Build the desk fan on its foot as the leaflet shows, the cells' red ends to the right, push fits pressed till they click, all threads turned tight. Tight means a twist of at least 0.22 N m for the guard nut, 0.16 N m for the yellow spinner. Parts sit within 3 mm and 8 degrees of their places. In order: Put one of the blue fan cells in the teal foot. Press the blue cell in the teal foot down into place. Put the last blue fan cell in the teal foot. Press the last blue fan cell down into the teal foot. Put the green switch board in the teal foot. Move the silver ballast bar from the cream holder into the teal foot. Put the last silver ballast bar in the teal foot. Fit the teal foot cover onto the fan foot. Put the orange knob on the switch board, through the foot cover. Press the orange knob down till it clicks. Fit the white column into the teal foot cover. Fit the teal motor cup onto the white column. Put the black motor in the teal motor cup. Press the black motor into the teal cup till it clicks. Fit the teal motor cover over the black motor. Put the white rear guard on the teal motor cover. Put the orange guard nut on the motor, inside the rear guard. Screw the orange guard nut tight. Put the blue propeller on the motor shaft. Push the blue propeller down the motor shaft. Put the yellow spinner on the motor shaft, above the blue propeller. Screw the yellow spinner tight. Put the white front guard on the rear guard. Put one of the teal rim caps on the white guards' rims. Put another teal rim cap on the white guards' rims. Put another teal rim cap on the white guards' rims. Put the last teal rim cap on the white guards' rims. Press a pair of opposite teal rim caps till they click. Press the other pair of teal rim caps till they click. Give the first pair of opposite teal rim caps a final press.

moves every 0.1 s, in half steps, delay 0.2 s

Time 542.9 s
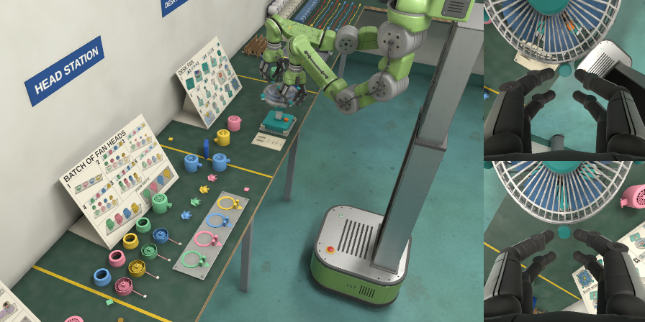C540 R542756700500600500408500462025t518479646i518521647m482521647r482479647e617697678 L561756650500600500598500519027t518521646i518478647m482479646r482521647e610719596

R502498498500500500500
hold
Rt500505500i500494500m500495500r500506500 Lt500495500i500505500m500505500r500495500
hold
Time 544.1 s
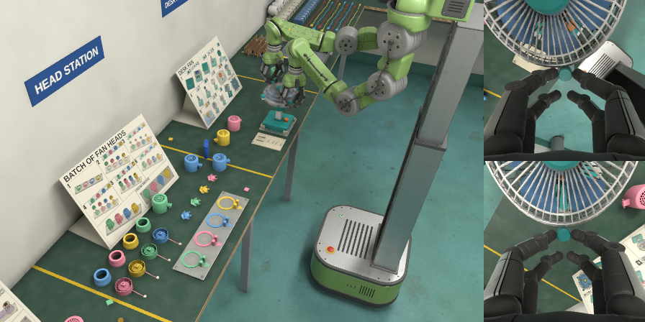C540 R542758700500600500408500462018t519483647i518517647m482510647r482491647e616698678 L561758650500600500598500519019t518518647i518484647m482489647r482512647e611720595

Rt500512495i500484493m500486492r500514492 Lt500497499i500505499m500503499r500497499
Rt500514495i500479491m500482490r500519490 Lt500491497i500513495m500509495r500491495
Lt500486495i500519492m500516491r500484491
Rt500513495r500517491 Lt500485494i500521490m500518490r500482490
hold
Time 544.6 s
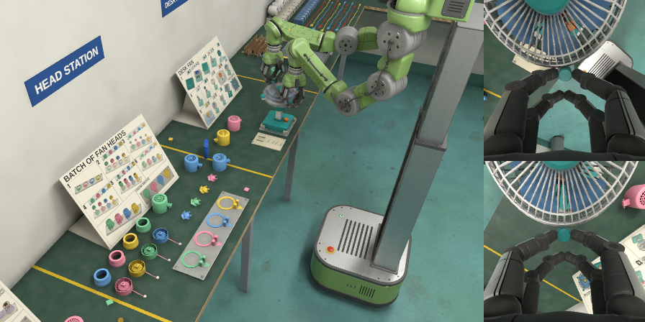C540 R542758700500600500408500462014t519485646i518515646m482506645r482495645e617698678 L561758650500600500598500519015t518516647i518485647m482494646r482506646e611720595

Li500521491
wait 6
L503496496
L503494496
L502492498
L502492498
hold
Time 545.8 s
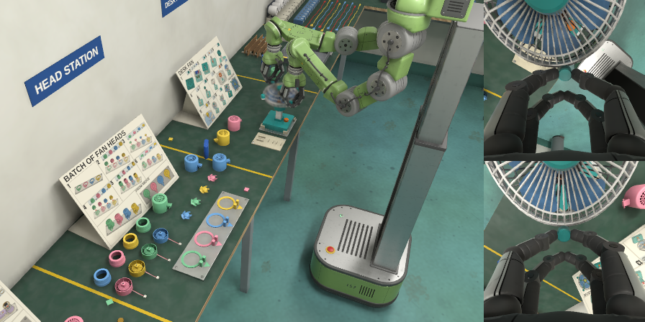C540 R542758700500600500408500462014t519485646i518515646m482506645r482495645e617698678 L561757650500600500598500519014t518516647i518485647m482495645r482505645e611720595

hold
R503494496
R502492498 L503498496
R502492498 L503500496
R502490498 L502500498
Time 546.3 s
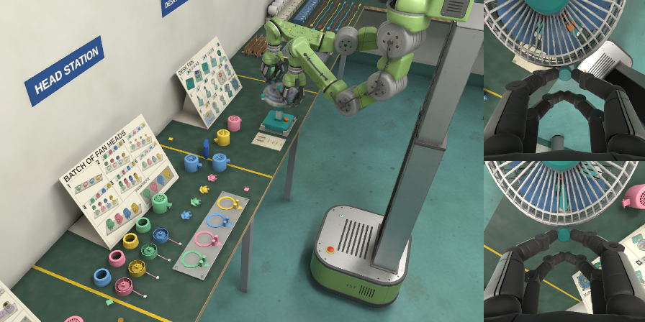C540 R542758700500600500408500462014t519485646i518515646m482506645r482495645e617698678 L561757650500600500598500519014t518516647i518485647m482495645r482505645e611720595

hold
hold
hold
R502498498
R502502498t500510496i500485494m500487494r500513494 Lt500489496i500516494m500513494r500487494
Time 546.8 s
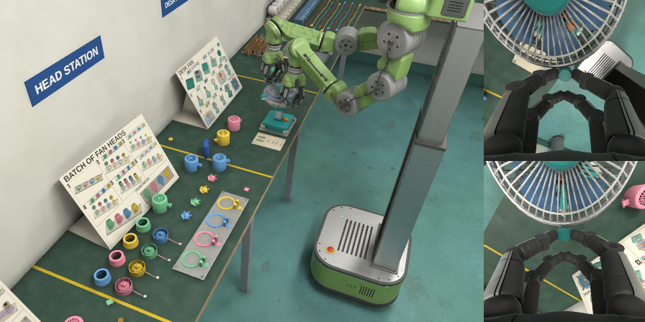C540 R542757699500600500408500462014t519485646i518515646m482506645r482495645e617698678 L561758650500600500598500519014t518516647i518486647m482495645r482505645e611720595

Rt500503499i500495498m500496498r500505498 Lt500496499i500506498m500505498r500495498
Rt500499500i500501500m500501500r500499500 Lt500501500i500499500m500499500r500501500
Rt500499500i500501500m500501500r500499500 Lt500501500i500499500m500499500r500501500
Rt500498500i500502500m500501500r500498500 Lt500502500i500499500m500498500r500502500
Rt500498500i500502500m500502500r500498500 Lt500502500i500498500m500498500r500502500
Rt500495500i500505500m500507500r500493500 Lt500505500i500495499m500493500r500507500
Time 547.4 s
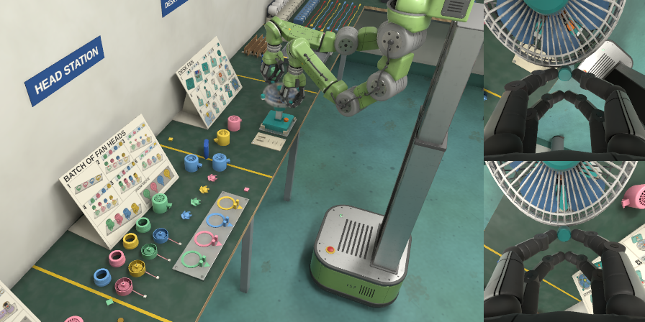C540 R542757699500600500408500462017t519483647i518517647m482507646r482494646e617698678 L561758650500600500598500519017t518517647i518484647m482493646r482507646e611720595

Rt500495500i500505500m500512500r500487500 Li500494499m500488500r500512500
Rt500497500i500503500m500511501 Lt500502500i500497500m500488501r500511501
Rt499500500m500508501 Li500499500r500508501
Rt500501500r500496501
Lr500502500
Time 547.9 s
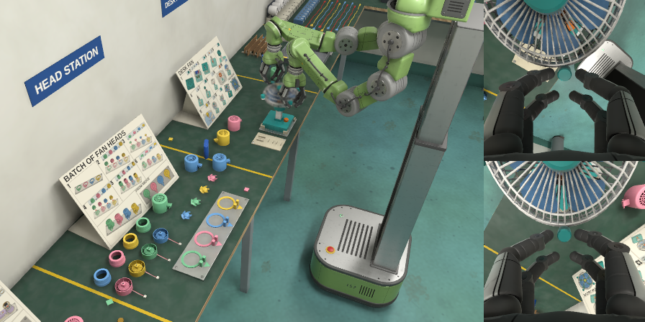C540 R542758699500600500408500462028t519478647i518522647m482517646r482483646e617698678 L561758650500600500598500519028t518522647i518478647m482483646r482517646e611720595

hold
hold
R502484500 L502484498
R502468502t500498500i500502500m500503500r500497500 L503470495t500502500i500498500m500497500r500503500
R498458518t500492500i500507500m500509500r500492500 L504462480t500507500i500492500m500492500r500508500
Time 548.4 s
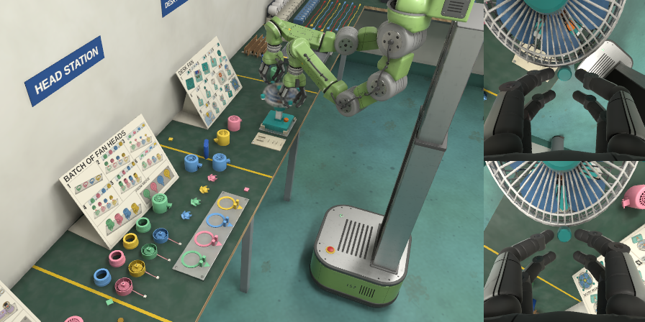C540 R542757699500600500408500462027t519479647i518522647m482521647r482479647e617698678 L562757649500600500598500519028t518522647i518478647m482479647r482521647e611720595

R501458535500502500500t500491500i500508500m500509500r500491500 L506460462500504498500t500508500i500491500m500491500r500509500
R528464544500508500500 L503462444500518498500
R560474549500514500500 L502468429500530500500
R578480550500516500500 L500472429500534502500i500499500
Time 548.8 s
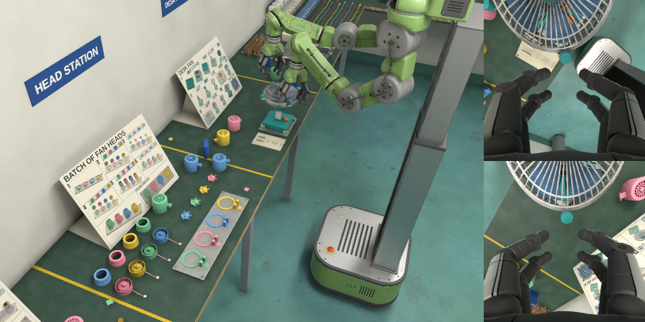C540 R542749705499600500407500463041t519471647i518528647m482529647r482471647e615694680 L562749644500600500599500516041t518529647i518471647m482472647r482528647e612716593

R580482549500516498500 L498478438498534500500
R573484543500514498500 L495484452498528500500
R560488539500512498500 L495488464498520500500
R545492529500510498500 L498494481498510500500
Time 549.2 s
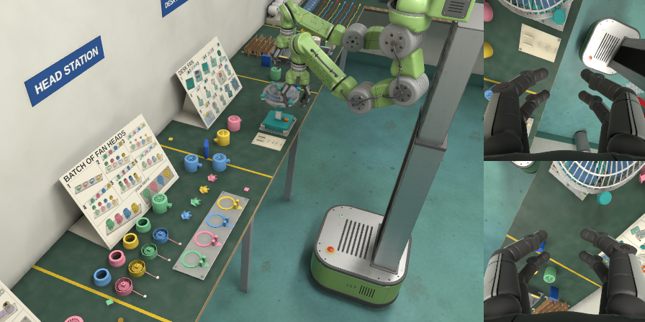C540 R558744716499600500403499474045t519469647i518530647m482530647r482469647e626696683 L562744630500600501600500491045t518530647i518469647m482470647r482530647e617710585

R533494519500508498500
R518496510 L500500498
R508496502
hold
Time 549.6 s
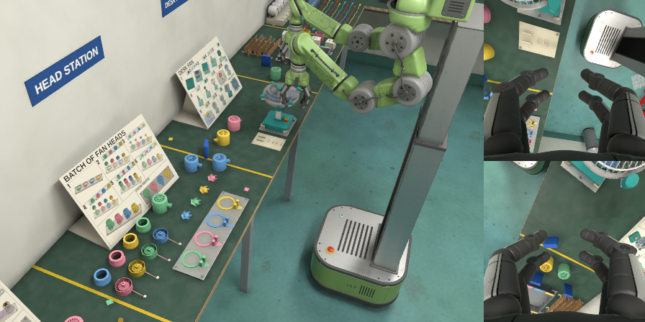C540 R567743722500600500402500481045t519469647i518530647m482530647r482469647e632697684 L561743626501600500599499485045t518530647i518469647m482470647r482530647e618708583

hold
hold
hold
hold
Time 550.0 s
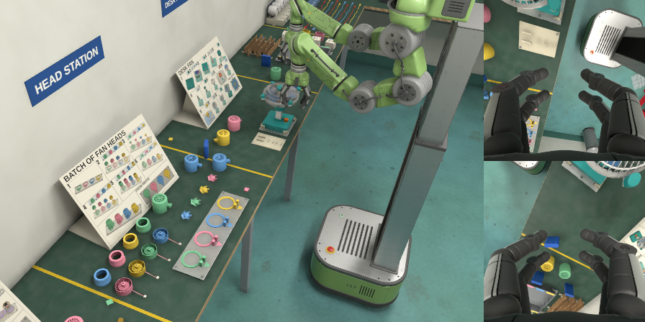C540 R567743722500600500402500481045t519469647i518530647m482530647r482469647e633697684 L561743626500600500599500485045t518530647i518469647m482470647r482530647e618708583

hold
hold
hold
hold
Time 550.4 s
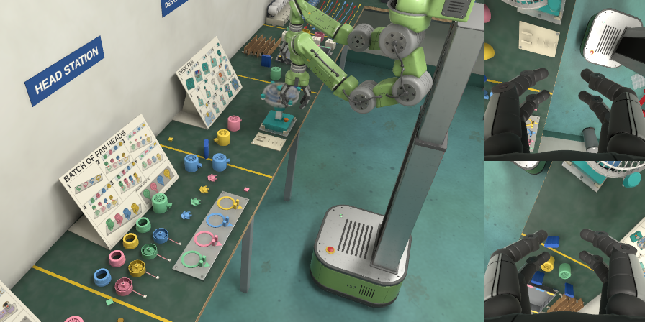C540 R567743722500600500402500481045t519469647i518530647m482530647r482469647e633697684 L561743626500600500599500485045t518530647i518469647m482470647r482530647e618708583

done
